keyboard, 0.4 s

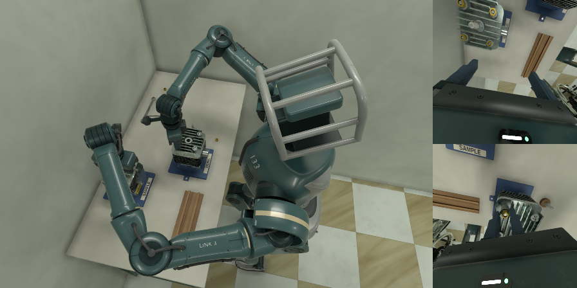R -141 820 535, 0 100 0, -22 0 98, 21. L -279 739 362, 0 100 0, 98 1 -21, 110. Base. Camera 1016, 1 84 54, 100 -1 0

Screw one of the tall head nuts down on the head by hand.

R> q48
